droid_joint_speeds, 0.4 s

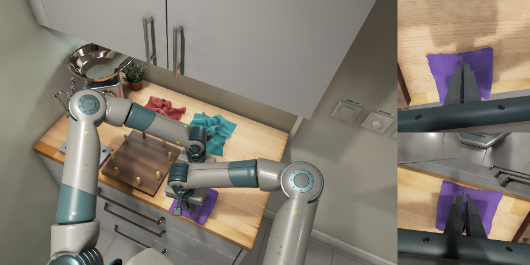R joints 115 0 -103 113 -75 78 -77, 431 74 60, 9 -13 -99, -8 99 -14, 9. L joints 120 28 -121 112 -63 61 75, 531 88 60, -6 -14 -99, 9 -99 13, 3. Torso joints 650. Base. Camera 19 -74 1092, 57 20 -79, 41 -91 6

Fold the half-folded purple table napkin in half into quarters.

[-0.06, -0.23, -0.07, -0.19, -0.01, 0.06, 0.03, 0.96, -0.08, 0.20, -0.05, 0.11, -0.14, -0.14, -0.06, 0.96, 0.000, 0.000, 0.000, 0.000]
